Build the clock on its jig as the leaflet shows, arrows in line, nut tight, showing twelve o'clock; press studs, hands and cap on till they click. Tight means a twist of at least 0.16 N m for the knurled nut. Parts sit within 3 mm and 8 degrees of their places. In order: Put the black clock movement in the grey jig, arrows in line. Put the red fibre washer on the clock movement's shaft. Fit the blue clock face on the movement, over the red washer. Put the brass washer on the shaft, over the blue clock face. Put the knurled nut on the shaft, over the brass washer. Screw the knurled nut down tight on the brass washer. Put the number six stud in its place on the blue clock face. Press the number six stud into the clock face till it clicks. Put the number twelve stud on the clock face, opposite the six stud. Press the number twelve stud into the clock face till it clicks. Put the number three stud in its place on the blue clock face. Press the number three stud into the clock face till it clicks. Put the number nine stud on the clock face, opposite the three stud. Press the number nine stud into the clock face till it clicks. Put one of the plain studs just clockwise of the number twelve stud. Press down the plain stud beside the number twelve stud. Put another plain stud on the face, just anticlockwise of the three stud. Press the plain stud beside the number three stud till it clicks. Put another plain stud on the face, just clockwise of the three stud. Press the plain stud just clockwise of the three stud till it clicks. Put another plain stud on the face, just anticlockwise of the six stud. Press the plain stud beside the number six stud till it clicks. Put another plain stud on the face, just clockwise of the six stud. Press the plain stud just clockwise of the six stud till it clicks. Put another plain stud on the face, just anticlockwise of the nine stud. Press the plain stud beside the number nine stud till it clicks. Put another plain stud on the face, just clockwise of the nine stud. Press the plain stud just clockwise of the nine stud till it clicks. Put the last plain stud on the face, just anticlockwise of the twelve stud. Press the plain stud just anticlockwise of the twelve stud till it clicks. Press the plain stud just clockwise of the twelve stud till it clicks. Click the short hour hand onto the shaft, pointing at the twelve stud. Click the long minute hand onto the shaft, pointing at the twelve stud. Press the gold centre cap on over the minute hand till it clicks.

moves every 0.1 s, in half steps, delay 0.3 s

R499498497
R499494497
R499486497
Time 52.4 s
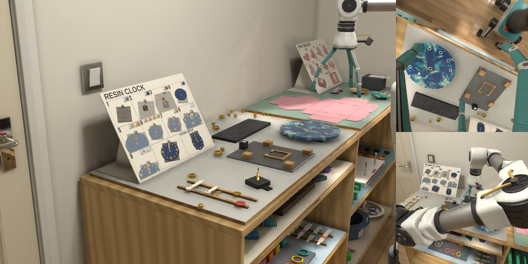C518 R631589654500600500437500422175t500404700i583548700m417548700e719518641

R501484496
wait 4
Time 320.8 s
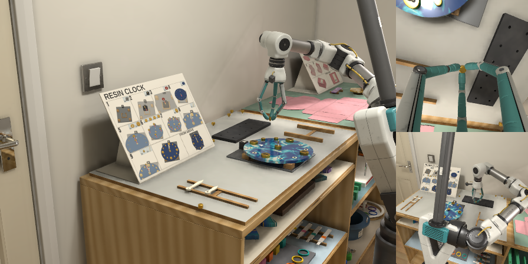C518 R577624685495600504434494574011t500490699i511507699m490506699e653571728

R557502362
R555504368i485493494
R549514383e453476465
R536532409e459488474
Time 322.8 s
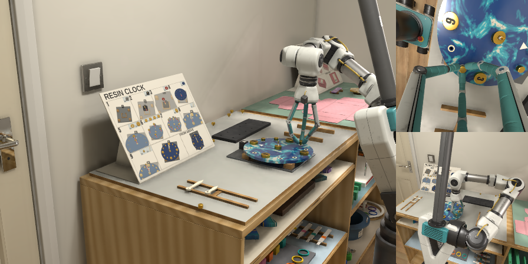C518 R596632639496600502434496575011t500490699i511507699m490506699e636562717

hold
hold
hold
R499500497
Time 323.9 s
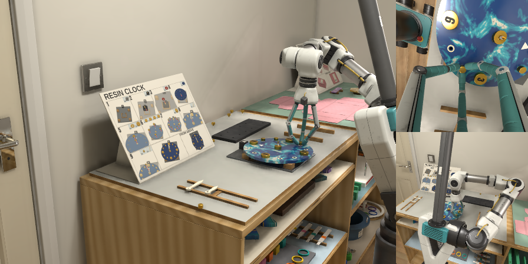C518 R595633639496600502434496575012t500489699i511507699m490506699e636563717

R499498497t500497500i502501500m498501500
Rt500495500i504502500m496502500
Rt500495501i503501500
hold
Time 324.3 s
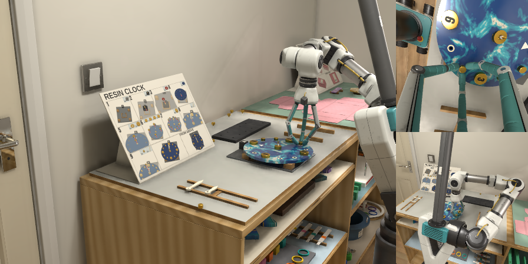C518 R596633639496600502434496575016t500487698i513508699m488508699e636563717

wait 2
R499496497
R498488499
R496476502
R492474509499500497500
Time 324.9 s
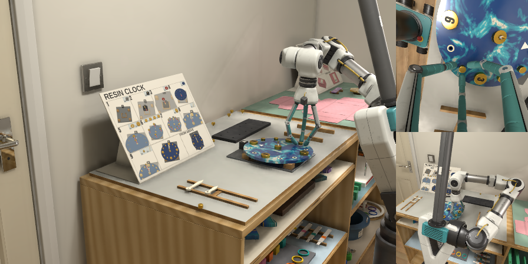C518 R595633639496600502434496575025t500481699i516509699m484509699e636563717

R480486518497500493500
R479502520496500492500
R485514514
R494518505
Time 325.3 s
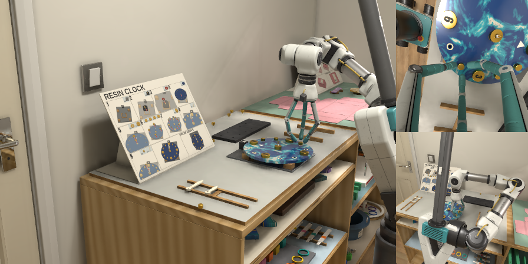C518 R595630640497600502434497575025t500481699i516509699m484509699e637562717

R497518501
R498522499i500500501
R497520501
R497510501t500499502e504504505
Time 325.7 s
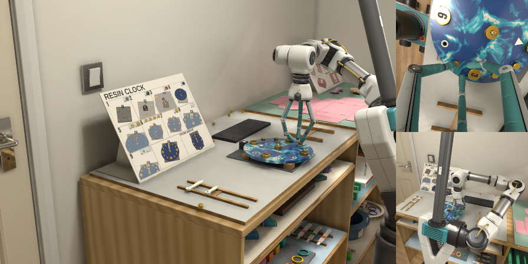C518 R593631642500600500433501575024t500482699i516509699m484509699e637565719

R497494501e506492499
R503474495e506482495
R515452481t500499502e510468490
R521444473
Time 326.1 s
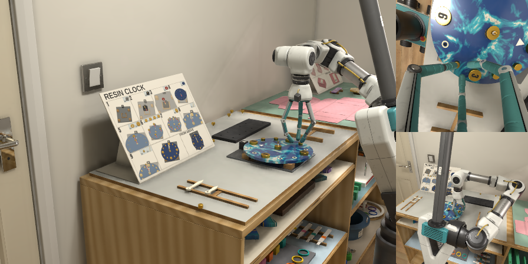C518 R593632642501600499433501575024t500482698i516509700m484509699e636566719

R518456478t500500499
Rt500501499
hold
hold
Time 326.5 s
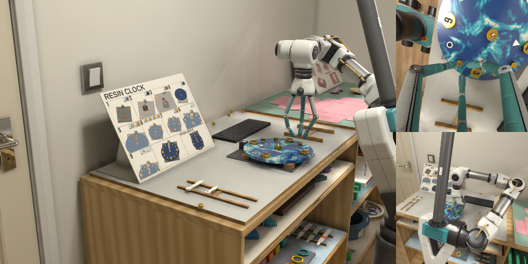C518 R595625640500600500433500575025t500480701i516509700m484509699e637562717

hold
R484500516
R465500537
R442502567502500501500
R425504587502500504500e516532526
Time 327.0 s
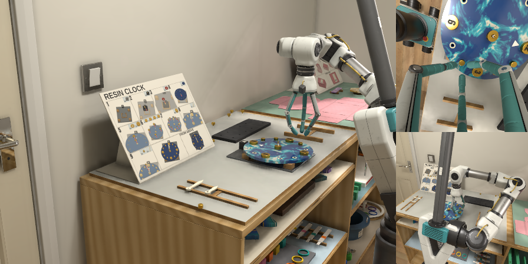C518 R595624640500600500433500575025t500481700i516509700m484509699e638560717

R415506599e519530525
R411506604504500505500
R409504607504500505500
R409506607
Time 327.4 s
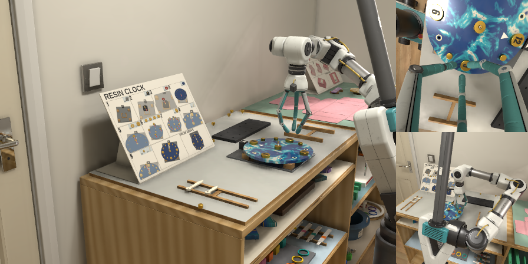C518 R588624648500600500433500575025t500481700i516509700m484509699e639564719

R407504606504500505500
R407506606504500505500e491518503
R409504607505500506500
R409504607
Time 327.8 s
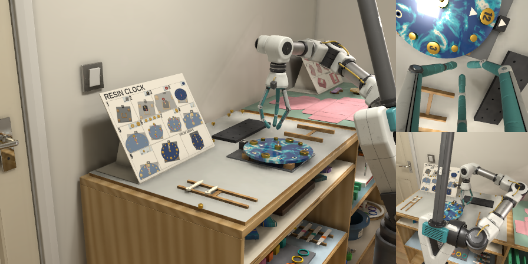C518 R573625666498600501433498575025t500481700i516509700m484509699e640568722

R409504607505500506500
R407506606
R409504607505500506500
R408504604
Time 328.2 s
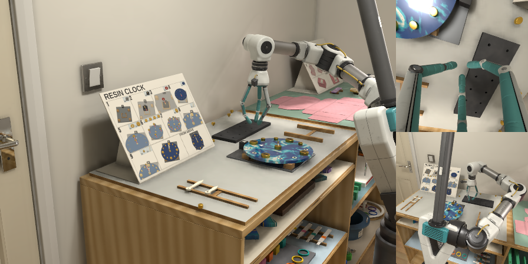C518 R557626684496600502433495575025t500481700i516509700m484509699e638571722

R409504607505500506500
R408504604
R412506602505500506500
R417512596
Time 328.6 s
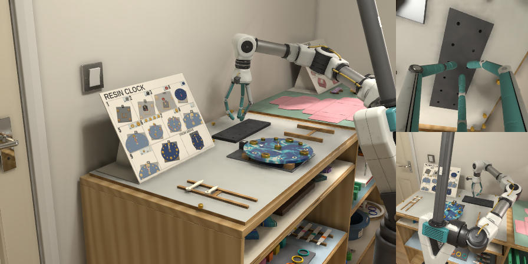C518 R542628702494600504434493574025t500481700i516509700m484509699e632574720

R432526577
R449534557505500503500
R471530531
hold
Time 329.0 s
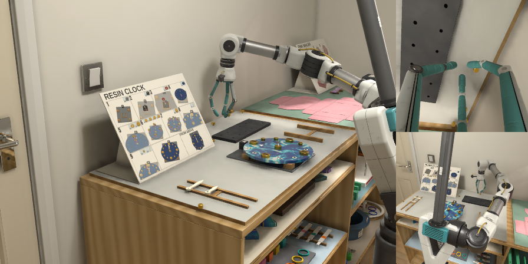C518 R528629719492600505434491574025t500481700i516509700m484509699e621576713

hold
R499498497
hold
hold
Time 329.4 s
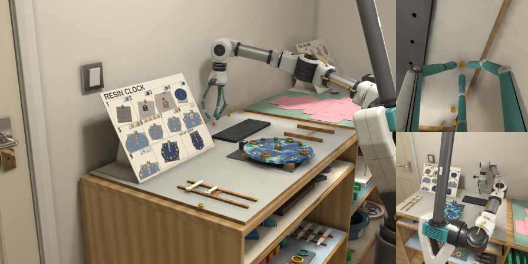C518 R521634727491599506434489574025t500481700i516509700m484509699e615579709

hold
R501512496
R499526494
R501536496
R501534496
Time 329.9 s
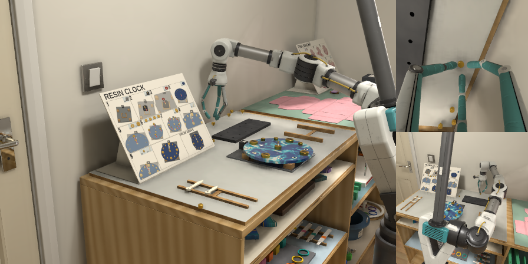C518 R521634727490599507434489574025t500481700i516509700m484509699e615579709

R502522497
hold
hold
hold
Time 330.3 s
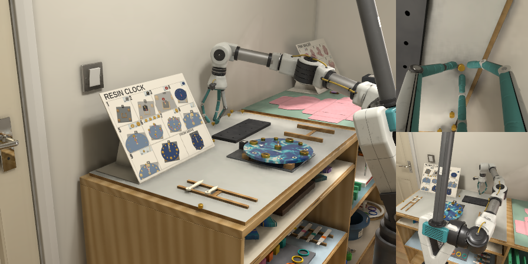C518 R520639727491599507434489574025t500481700i516509700m484509699e615582710

hold
Rt500506500i495497500m503498501
hold
Rt500506499i495497499m504498500
Rt500506500i495497500m505497500
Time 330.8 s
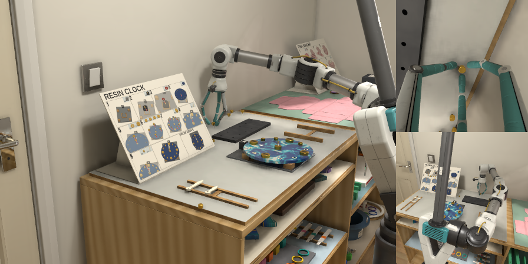C518 R520641727490599507434489574025t500481700i516509700m484509699e616583711

Ri495497500m505497500
Rt500501500i497498499m503498499
Rt500505497i492495496m508495496
Rt500509495i487493493m513492493
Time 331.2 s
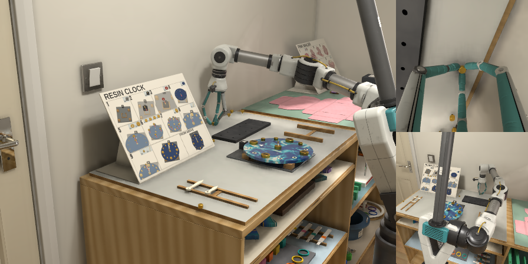C518 R520641727490599507434489574013t500489700i511506700m488507700e616583711

R501488496t500511495i486493494m514492494
R501468496
R506440492
R514412480t500509497
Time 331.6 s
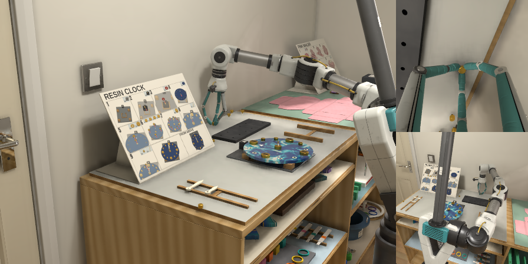C518 R520641727490599507434489574011t500489699i510505699m489506699e616583711

R532410457
R556430427e548458526
R575458401
R587480388498500499500
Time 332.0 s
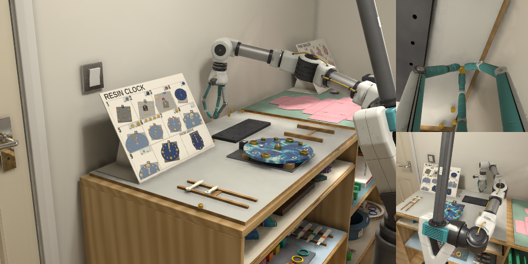C518 R521631725490599507434489574011t500489698i510506699m489507699e615579709

R592492381
R592496381
R593498380498500496500
R593498380e538490519
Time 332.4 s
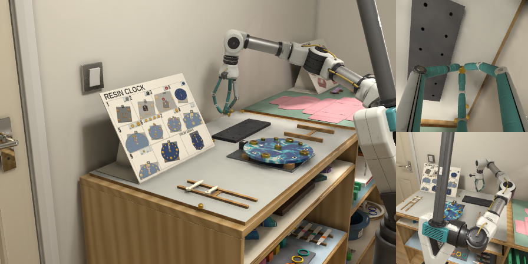C518 R533624711490599507434488574011t500489698i510506699m489506699e625572715

R591498378e530490513
R590498380497500498500e528486509
R590498380
R590498380
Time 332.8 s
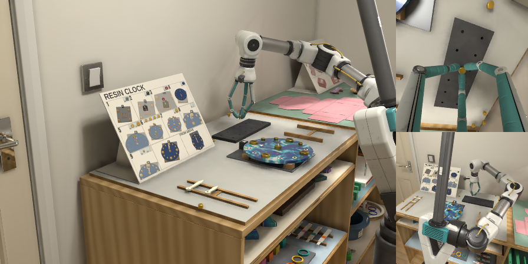C518 R548624692491599507434488574011t500489698i510506699m489506699e634571720

R593498380498500496500
R592500381i488492494m515493494
R592500381498500496500e495484489
R590498380e493474483
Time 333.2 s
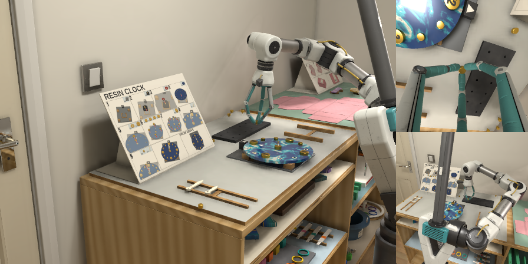C518 R562624672491599507434489574011t500489698i510506699m489506699e638567721

R590498380497500498500e486472478
R590498380
R588502386498500496500e477470470
R586504389498500496500i486493495m513492495e473468462
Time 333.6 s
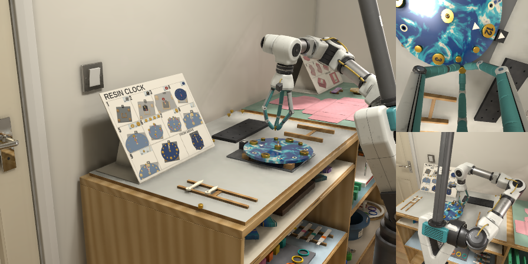C518 R577624653492599506434490574011t500489698i510505699m489507699e637564718

R574516403
R557532425
R537536450
R521528473
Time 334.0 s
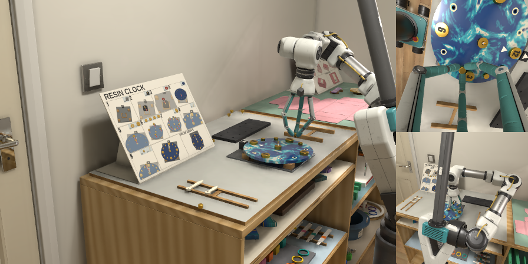C518 R591625635493600505434491574011t500489698i510505699m489507699e633558712

hold
R503504495498500499500
hold
R499498497
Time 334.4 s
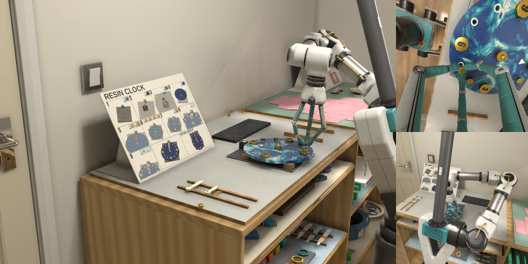C518 R597630627494600505434492574011t500489698i510506699m489507699e629556708

hold
R499502497
R498508496
R498512496
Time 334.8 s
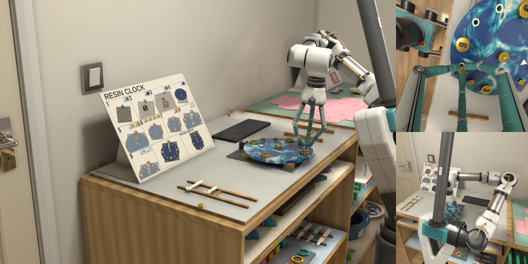C518 R598630627494600504434493574011t500489698i510506699m489507699e629556708

R499512497
R499510497
R501510498
hold
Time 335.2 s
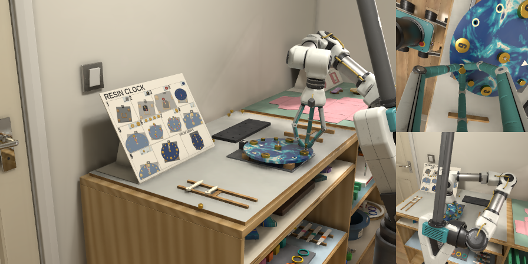C518 R597632627494600504434493574011t500489698i510506699m489507699e628557708

hold
R499500497
hold
hold
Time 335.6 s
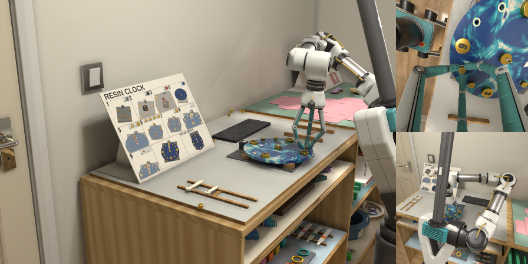C518 R597633627494600504434493574011t500489698i510506699m489507699e627558708

Rt500504499i493497498m507496498
Rt500501500i500500501m501500500
Rt500499500i501500500m499501500
Rt500499500i501501500m499501500
Rt500498499i502501499m498501499
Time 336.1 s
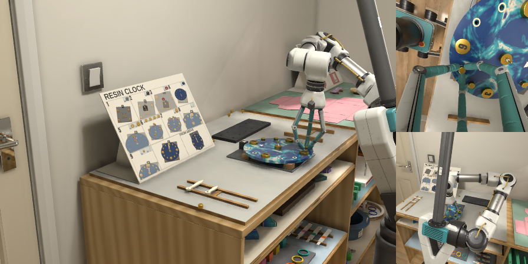C518 R597633627494600504434493574012t500489699i510506699m489507699e627558708

Rt500497500m498501500
Rt500496500i503502500m497502500
Rm498501500
Rt500498500i502502500
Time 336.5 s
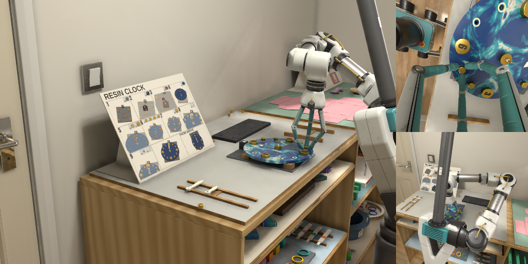C518 R597633627494600504434493574016t500486698i512507699m487508699e627558708

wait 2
R501496498
R498488499
R496476502498500499500
R489474509496500495500t500499500i501500500
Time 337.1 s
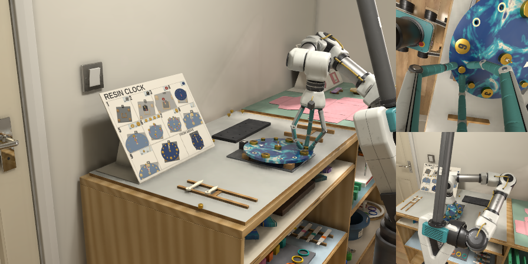C518 R597633627494600504434493574023t500483699i515509699m484509699e627558708

R482486519492500490500t500499501e512524528
R481502521494500488500e507528525
R485514514m499500500
R494518505498500496500
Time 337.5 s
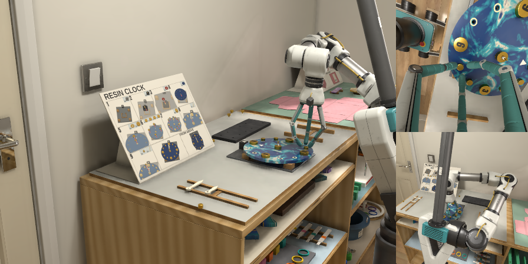C518 R596630628495600503434495574024t500482699i516509699m484509699e628558709

R498520499
R498522499
Rt500499501
R497510501
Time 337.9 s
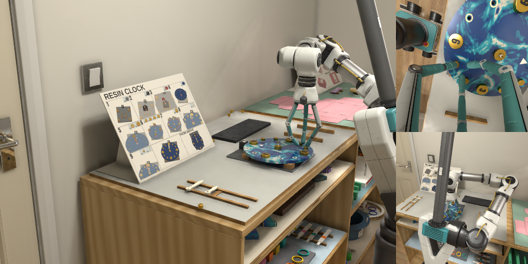C518 R595631630500600500433500575025t500482699i516509699m484509699e629561712

R497496501
R503474492t500498502
R515450479
R522442472
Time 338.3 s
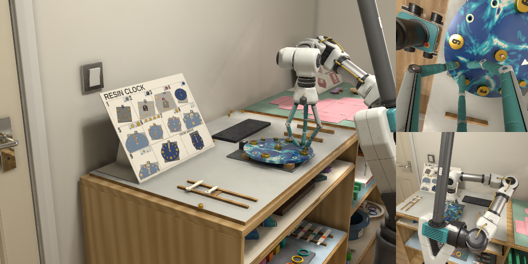C518 R595632630501600499433501575024t500482699i516509699m484509699e629562712

Rt500501499
R510480490
hold
hold
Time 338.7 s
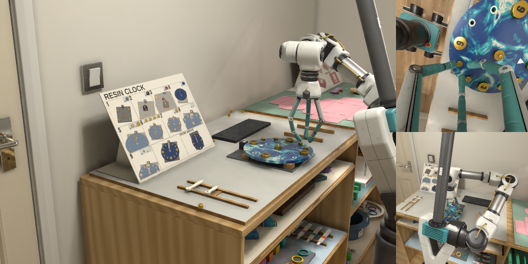C518 R597625628500600500433500575026t500480700i516509699m484509699e629559710

hold
R476488513500504500500e511502512
R452480530499508502500e514506515
R420478552496514502500e515516520
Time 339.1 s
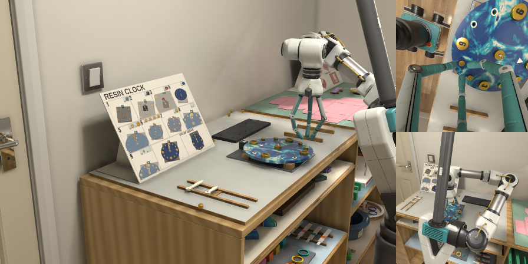C518 R597624627500600500433500575025t500481699i516509699m484509699e629557709

R401486565496516502500e509526526
R386494577496518502500e500530522
R384496580496518502500e494530515
R384498580497520505500e492528512
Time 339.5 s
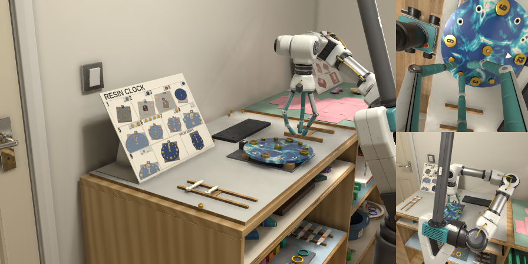C518 R589621633499600499437501578025t500481699i516509699m483509699e631558711

R382500579497520505500e487530508
R381500581497520505500e480526501
R382498579497518505500e473522493
R381498581498518503500
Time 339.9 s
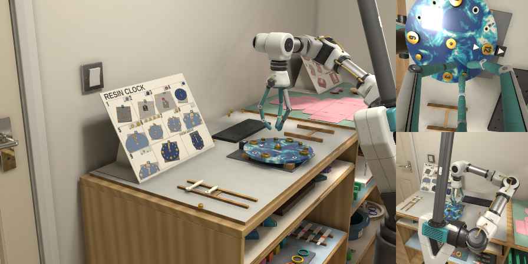C518 R570621646498600496446503584025t500481699i516509699m483509699e630562713

R382500579498518503500
R386502574497520505500
R388510566495518504500
R396518552497516505500
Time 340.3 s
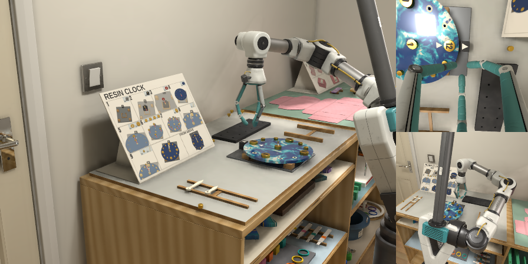C518 R551621659497600493455504589025t500481699i516509699m483509699e626566712

R403530535498514503500
R414540516499512502500
R427546500499510502500
R443550487
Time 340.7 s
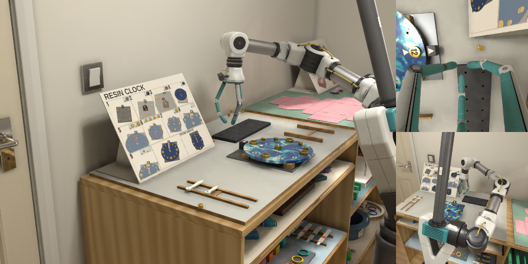C518 R532623670495599491464507593025t500481699i516509699m483509699e619570708

R456548479501504503500
R474534482
R486518488501502503500
hold
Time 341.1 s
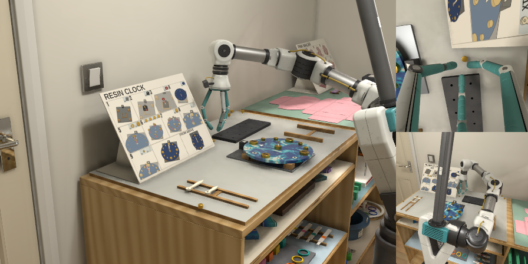C518 R521631670494599490469508595025t500481699i516509699m483509699e610575702

hold
hold
R499512497
R499526497
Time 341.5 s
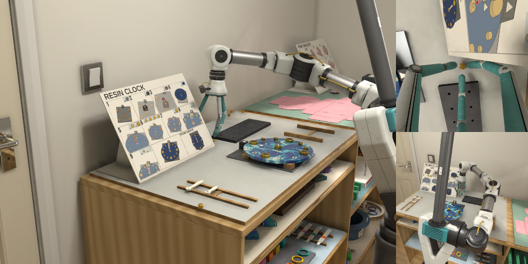C518 R518634669493599490469507595025t500481699i516509699m483509699e608577700

R501536498
R501534498e501514506
R501522498e499510502
hold
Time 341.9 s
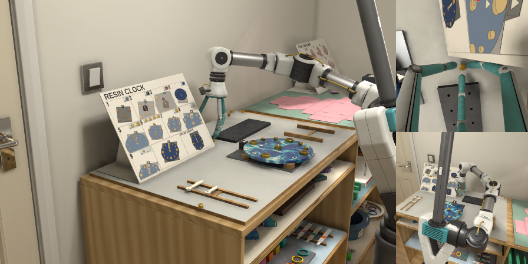C518 R518637668493599490469507595025t500481699i516509699m483509699e608578700

hold
hold
hold
hold
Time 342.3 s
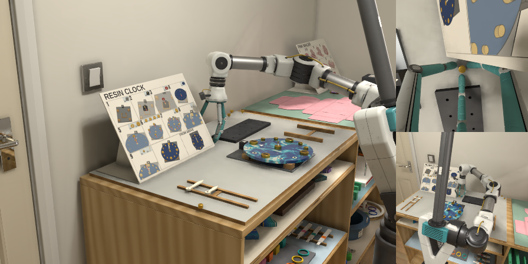C518 R518640669493599490469507595025t500481699i516509699m483509699e608579701

Rt500504500i497498500m504498500
hold
Rt500504500i497498500
Rt500504500i497499500m504498500
Rt500504500i497499500
Rt500504500i497499500m504498500
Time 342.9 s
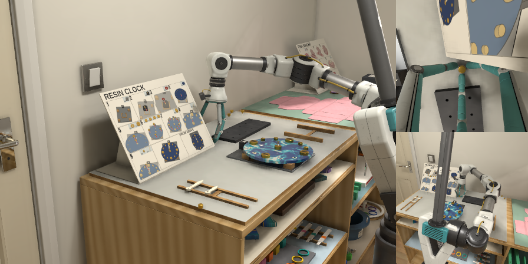C518 R518641669493599490469507595019t500484699i514508699m486508699e608579701

Rt500501500i499500500m501499500
Rt500504498i494496498m507496497
Rt500509497i489493496m512493495
Rt500511496i487492495m514492494
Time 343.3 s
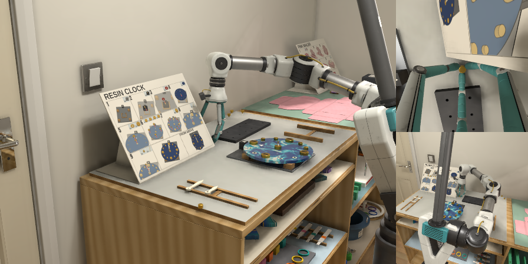C518 R518641669493599490469507595014t500488700i512507699m489507700e608579701

R502488497
R506472499t500509497
R519446504
R536420511
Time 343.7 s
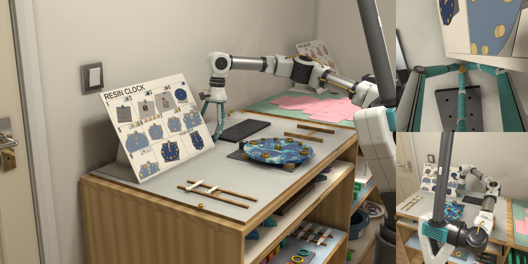C518 R518641669493599490469507595011t500489699i511506699m490506699e608579701

R560406505
R582408484
R593426453501500498500
R598450425
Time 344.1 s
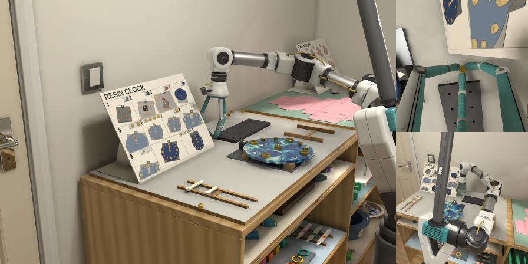C518 R520634669493599490469507595011t500489699i511506699m490506699e610576702

R598474405e533470516
R597488395502500497500
R596496389
R595496388i487493494
